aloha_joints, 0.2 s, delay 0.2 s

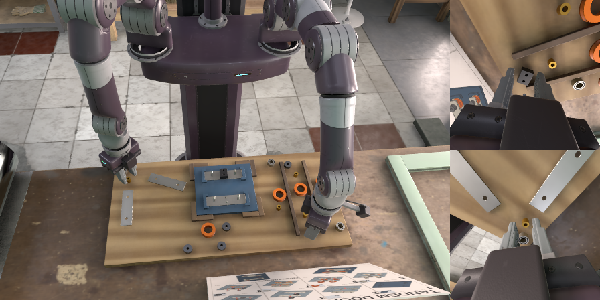R joints 16 33 33 110 -1 4 -61, 348 -273 52, 0 0 -100, 71 -70 0, 26. L joints 3 59 16 68 0 37 -123, 549 217 48, -1 0 -100, -87 50 1, 36. Torso joints 775. Base. Camera 938 -75 899, -61 8 -79, 10 100 3
[0.056, 1.025, 0.285, 1.184, -0.007, 0.652, -2.142, 0.39, 0.285, 0.573, 0.583, 1.919, -0.013, 0.065, -1.065, 0.28, 0.775, 0.000, 0.000, 0.000]

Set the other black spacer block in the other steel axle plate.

[0.053, 1.027, 0.284, 1.181, -0.010, 0.651, -2.137, 0.39, 0.285, 0.574, 0.582, 1.918, -0.014, 0.066, -1.064, 0.28, 0.775, 0.000, 0.000, 0.000]
